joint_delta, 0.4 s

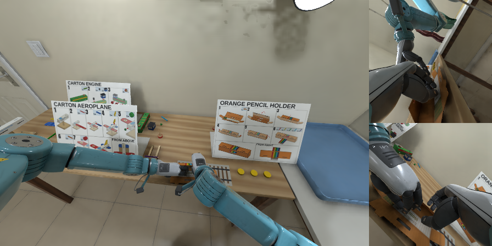R joints 26 14 -56 118 -18 -86 53, 443 -31 54, 23 2 -97, 97 6 23, 29, tips 15 28 124, 21 75 125, 4 69 125. L joints 81 38 -121 97 45 18 -2, 433 26 20, 30 -49 -82, 10 87 -48, 2, tips 15 -38 124, 21 -56 125, 4 -56 125. Torso joints 286. Base. Head 3 41. Camera 160 4 569, 75 4 -66, 5 -100 0

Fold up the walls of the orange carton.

R464521470491420560546562t500469500i500527501m501542495 L498498497494499501501511t501511503i500501499m499500500 B500500500
